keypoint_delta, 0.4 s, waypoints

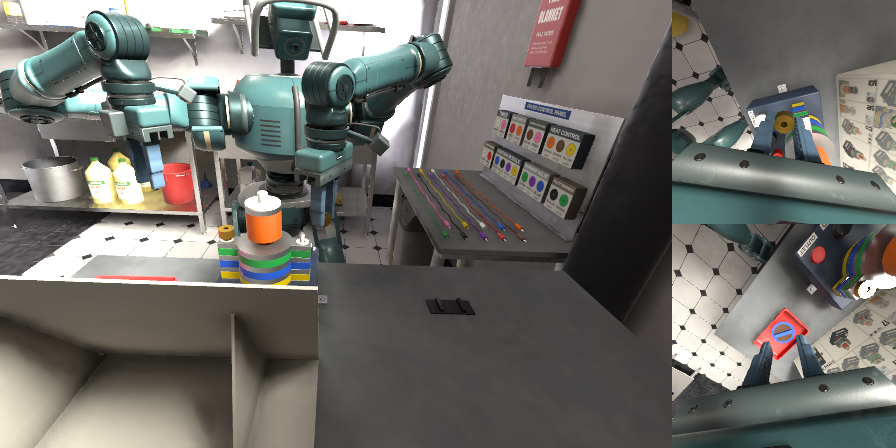R -311 194 528, 0 100 0, 84 0 -55, 34. L -11 240 508, 0 100 0, -46 0 -89, 26. Base. Camera 1253, 2 45 89, 100 -5 0

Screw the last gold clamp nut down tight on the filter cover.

R500500500 L466495475506500525492500474 B500500500
